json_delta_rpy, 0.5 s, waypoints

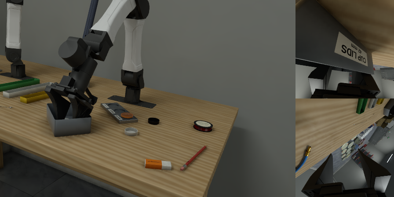R 320 -363 915, 54 54 -64, -13 81 57, 75. L 439 260 815, 59 -5 -81, 9 100 0, 51. Camera 1019 670 1119, -92 -29 -28, -33 94 12

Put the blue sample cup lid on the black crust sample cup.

{"left": {"position": {"x": 1.3, "y": -0.3, "z": 1.1}, "rotation": {"roll": -0.1, "pitch": -0.4, "yaw": 0.0}, "grip": 0.50}}
